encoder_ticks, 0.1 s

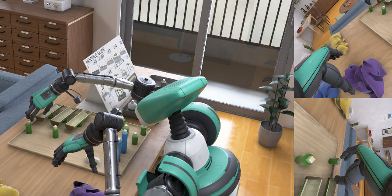R joints 123 23 -85 61 93 -57 -40, 776 -64 92, 44 -17 -88, 36 93 0, 54, tips 15 12 124, 23 81 126, 6 81 125, -10 40 66, -21 39 60. L joints 152 86 -73 131 103 -104 46, 397 289 207, 0 0 -100, -100 0 0, 96, tips 15 12 123, 21 -106 124, 4 -106 125, -13 -107 122, -28 -104 102. Torso joints 66. Base. Camera -65 1146 975, 25 -84 -47, -94 -33 9
3451,2315,1077,2746,3103,1404,1596,54,15,12,124,23,81,126,6,81,125,-10,40,66,-21,39,60,3780,3030,1219,3533,3217,861,2570,96,15,12,123,21,-106,124,4,-106,125,-13,-107,122,-28,-104,102,66,0,0,2048

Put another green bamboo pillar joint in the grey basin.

3433,2197,1098,2561,3111,1417,1494,54,15,13,124,23,81,126,6,81,126,-10,40,66,-22,39,59,3780,3030,1219,3534,3217,861,2570,96,15,12,123,21,-106,124,4,-106,125,-13,-107,122,-28,-104,102,66,0,0,2048
